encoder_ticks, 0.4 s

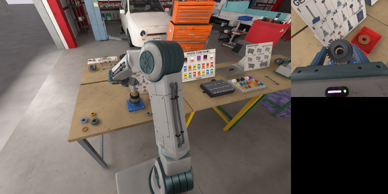R joints 7 25 26 107 -79 52 -67, 646 -5 251, 55 -53 -65, -70 -72 0, 69. Torso joints 548. Camera 2 123 723, 68 -23 -69, -33 -95 0
2127,2336,2345,3264,1151,2645,1287,69,548

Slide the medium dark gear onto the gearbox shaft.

2103,2389,2317,3292,1073,2631,1391,58,548
